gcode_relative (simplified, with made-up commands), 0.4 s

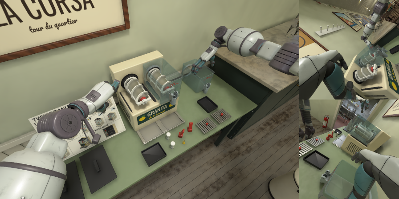R 771 -470 180, 0 0 -100, 0 100 0, 119, tips 22 -29 142, 30 145 144, 5 146 145. L 641 244 403, 53 -31 -79, -35 77 -53, 28, tips 24 -24 133, 25 -92 135, 8 -54 92. Base. Camera 189 301 869, 58 -31 -75, -50 -87 -2

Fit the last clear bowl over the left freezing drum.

T1 G91 G1 X0.3 Y0.2 Z-29.1 A0.0 B0.0 C-0.2 S119.0
T2 G91 G1 X0.0 Y0.0 Z0.0 A0.0 B0.0 C0.0 S28.7
